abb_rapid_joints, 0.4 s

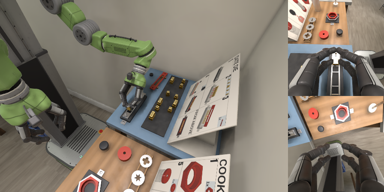R joints 4 -36 77 73 122 148 -139, 425 -211 192, 4 3 -100, -24 -97 -4, 30, tips 18 -23 147, 18 22 146, -18 22 146, -18 -23 147. L joints 4 7 25 59 83 -115 36, 527 54 85, 0 -70 -71, -100 1 0, 0, tips 18 7 146, 18 -6 146, -18 -13 147, -18 13 147. Torso joints 839. Base. Camera 766 -280 566, -30 63 -72, 90 45 2
T_ROB_R: MoveAbsJ [3.5,-35.6,77.3,73.4,122.1,147.7,-138.7], vmax, fine, tool0;
T_ROB_R: g_MoveTo 29.6;
T_ROB_R: Set_thumb [18.4,-23.2,147.1];
T_ROB_R: Set_index [18.4,22.4,146.5];
T_ROB_R: Set_middle [-18.4,22.4,146.5];
T_ROB_R: Set_ring [-18.4,-22.9,146.7];
T_ROB_L: MoveAbsJ [4.2,7.5,24.5,59.2,82.6,-115.2,35.7], vmax, fine, tool0;
T_ROB_L: g_MoveTo 0.0;
T_ROB_L: Set_thumb [18.4,7.0,145.6];
T_ROB_L: Set_index [18.4,-6.2,145.8];
T_ROB_L: Set_middle [-18.4,-13.1,146.9];
T_ROB_L: Set_ring [-18.4,13.0,146.8];
Set_torso [839.3];
Set_base [0.0,0.0,0.0];

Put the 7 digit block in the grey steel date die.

T_ROB_R: g_MoveTo 29.9;
T_ROB_R: Set_index [18.4,23.0,146.8];
T_ROB_R: Set_middle [-18.4,23.0,146.8];
T_ROB_R: Set_ring [-18.4,-23.1,147.0];
T_ROB_L: MoveAbsJ [4.1,8.4,22.4,57.8,81.0,-112.4,32.5], vmax, fine, tool0;
T_ROB_L: Set_thumb [18.4,4.8,144.6];
T_ROB_L: Set_index [18.4,-3.1,144.5];
T_ROB_L: Set_middle [-18.4,-6.7,144.5];
T_ROB_L: Set_ring [-18.4,6.6,144.5];
Set_base [0.1,0.0,0.0];
